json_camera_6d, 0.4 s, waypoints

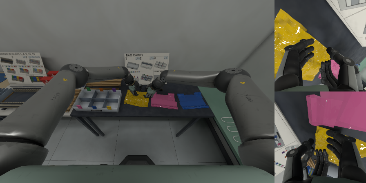R 88 11 839, -26 31 91, 1 95 -32, 35, tips 0 -27 145, 23 25 146, 0 26 147, -23 26 146. L 9 -5 859, 36 43 83, 78 -63 -1, 35, tips 0 27 145, 23 -25 147, 0 -25 147, -23 -25 147. Base. Head 0 49. Camera 1432, 0 -66 -75
{"right": {"position": [0.088, 0.011, 0.839], "rotation": [0.965, 0.078, 0.251, 0.008, 0.947, -0.322], "gripper": 0.035, "thumb": [0.000, -0.027, 0.145], "index": [0.023, 0.025, 0.146], "middle": [0.000, 0.026, 0.147], "ring": [-0.023, 0.026, 0.146]}, "left": {"position": [0.009, -0.005, 0.859], "rotation": [-0.515, -0.646, 0.563, 0.777, -0.629, -0.012], "gripper": 0.035, "thumb": [0.000, 0.027, 0.145], "index": [0.023, -0.025, 0.147], "middle": [0.000, -0.025, 0.147], "ring": [-0.023, -0.025, 0.147]}, "base": [0.000, 0.000, 0.000], "head": [0.000, 0.852]}

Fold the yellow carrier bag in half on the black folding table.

{"right": {"position": [0.088, 0.004, 0.831], "rotation": [0.978, 0.061, 0.198, 0.003, 0.951, -0.310], "gripper": 0.035, "thumb": [0.000, -0.028, 0.145], "index": [0.023, 0.033, 0.148], "middle": [0.000, 0.025, 0.147], "ring": [-0.023, 0.025, 0.146]}, "left": {"position": [0.009, -0.004, 0.860], "rotation": [-0.515, -0.646, 0.563, 0.777, -0.630, -0.012], "gripper": 0.036, "thumb": [0.000, 0.027, 0.145], "index": [0.023, -0.027, 0.147], "middle": [0.000, -0.026, 0.147], "ring": [-0.023, -0.027, 0.147]}, "base": [0.000, 0.000, 0.000], "head": [0.001, 0.852]}
